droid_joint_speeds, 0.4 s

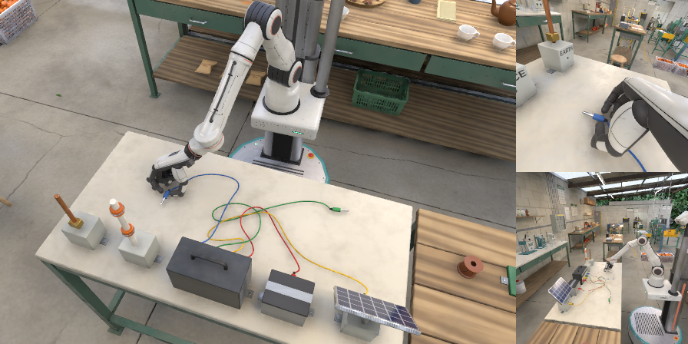R joints 18 25 110 -80 36 133, 662 -291 860, 42 -1 -91, -4 -100 0, 13, tips 25 42 155, 25 91 157, 9 62 105, -14 57 94, -31 56 85. Torso joints 459. Base. Camera 1320 202 1985, -60 -14 -79, -26 97 3

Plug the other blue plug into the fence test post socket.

[0.00, 0.02, 0.01, -0.03, -0.01, 0.04, 0.95, -0.002, 0.011, -0.001, 0.000, -0.013, -0.001, 0.000, 0.000, 0.000, 0.000, 0.000, 0.000, 0.000, 0.000, 0.000, 0.000, 0.000, 0.000, 0.000]
